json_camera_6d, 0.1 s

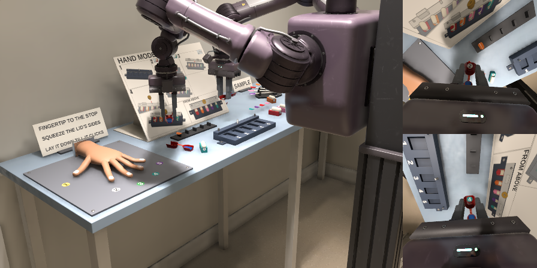R 83 -142 1505, 3 94 34, -79 -19 59, 24. L -103 -67 1320, 3 94 35, 99 -7 10, 24. Base. Camera 493, -3 -94 -34
{"right": {"position": [0.083, -0.142, 1.505], "rotation": [-0.617, 0.288, -0.732, -0.786, -0.192, 0.588], "gripper": 0.024}, "left": {"position": [-0.103, -0.067, 1.320], "rotation": [-0.116, -0.340, 0.933, 0.993, -0.069, 0.099], "gripper": 0.024}, "base": [0.000, 0.000, 0.000]}

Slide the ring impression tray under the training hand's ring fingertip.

{"right": {"position": [0.082, -0.139, 1.498], "rotation": [-0.664, 0.275, -0.695, -0.747, -0.208, 0.631], "gripper": 0.021}, "left": {"position": [-0.110, -0.065, 1.313], "rotation": [-0.116, -0.341, 0.933, 0.993, -0.069, 0.099], "gripper": 0.021}, "base": [0.000, 0.000, 0.000]}
